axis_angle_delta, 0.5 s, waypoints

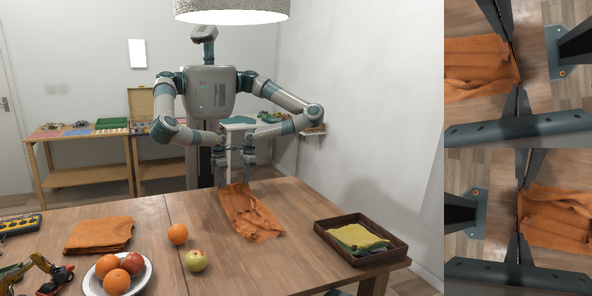R 322 -4 57, 3 8 -100, 100 0 3, 4. L 317 135 56, 4 -9 -100, -100 0 -4, 4. Base. Camera 1590 -399 712, -91 28 -32, 30 96 0

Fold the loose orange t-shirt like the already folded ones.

right position: 3.2 0.1 5.6; rotation: -0.05 1.00 0.00 1.3; gripper: 0.0
left position: 3.1 0.0 5.7; rotation: 0.11 0.99 -0.01 1.7; gripper: 0.6
base: 0.0 0.0 0.0
